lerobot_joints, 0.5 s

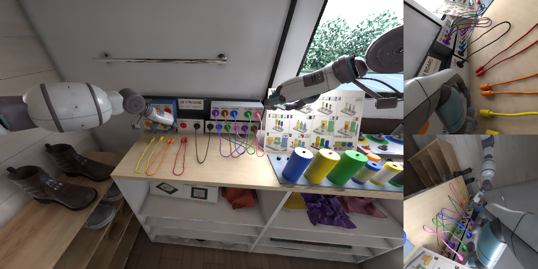R joints 147 75 -95 120 102 -49 -53, 708 -280 253, 64 -6 -77, 9 100 -1, 14, tips 24 34 133, 26 82 136, 9 54 93. L joints 133 50 -104 95 88 -40 -30, 872 200 41, 38 19 -91, -35 94 5, 13, tips 24 -34 134, 26 -82 135, 8 -54 93. Torso joints 288. Base. Head 0 35. Camera 263 0 454, 81 0 -58, 0 -100 0
{"right_j1.pos": 146.8, "right_j2.pos": 75.2, "right_j3.pos": -94.9, "right_j4.pos": 119.6, "right_j5.pos": 101.6, "right_j6.pos": -49.1, "right_j7.pos": -53.5, "right_grip.pos": 11, "right_thumb_x.pos": 24.2, "right_thumb_y.pos": 33.9, "right_thumb_z.pos": 132.7, "right_index_x.pos": 25.6, "right_index_y.pos": 82.1, "right_index_z.pos": 135.6, "right_middle_x.pos": 8.9, "right_middle_y.pos": 53.8, "right_middle_z.pos": 92.7, "left_j1.pos": 132.6, "left_j2.pos": 49.8, "left_j3.pos": -104.3, "left_j4.pos": 95.5, "left_j5.pos": 87.5, "left_j6.pos": -39.6, "left_j7.pos": -30.3, "left_grip.pos": 11, "left_thumb_x.pos": 24.4, "left_thumb_y.pos": -34.5, "left_thumb_z.pos": 133.6, "left_index_x.pos": 26.1, "left_index_y.pos": -82.0, "left_index_z.pos": 135.3, "left_middle_x.pos": 8.3, "left_middle_y.pos": -54.5, "left_middle_z.pos": 93.3, "t1.pos": 288.4, "forward.pos": 0.0, "left.pos": 0.0, "turn_left.pos": 0.0, "pan.pos": -0.1, "tilt.pos": 35.5}

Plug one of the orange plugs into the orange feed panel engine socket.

{"right_j1.pos": 146.8, "right_j2.pos": 75.2, "right_j3.pos": -94.8, "right_j4.pos": 119.6, "right_j5.pos": 101.6, "right_j6.pos": -49.2, "right_j7.pos": -53.5, "right_grip.pos": 12, "right_thumb_x.pos": 24.3, "right_thumb_y.pos": 33.4, "right_thumb_z.pos": 133.4, "right_index_x.pos": 25.6, "right_index_y.pos": 82.1, "right_index_z.pos": 135.5, "right_middle_x.pos": 8.9, "right_middle_y.pos": 53.8, "right_middle_z.pos": 92.8, "left_j1.pos": 126.3, "left_j2.pos": 48.2, "left_j3.pos": -96.8, "left_j4.pos": 88.0, "left_j5.pos": 107.6, "left_j6.pos": -41.7, "left_j7.pos": -66.5, "left_grip.pos": 11, "left_thumb_x.pos": 24.4, "left_thumb_y.pos": -34.5, "left_thumb_z.pos": 133.7, "left_index_x.pos": 26.0, "left_index_y.pos": -82.2, "left_index_z.pos": 135.4, "left_middle_x.pos": 8.3, "left_middle_y.pos": -54.5, "left_middle_z.pos": 93.4, "t1.pos": 287.8, "forward.pos": 0.0, "left.pos": 0.0, "turn_left.pos": 0.0, "pan.pos": -0.1, "tilt.pos": 35.5}
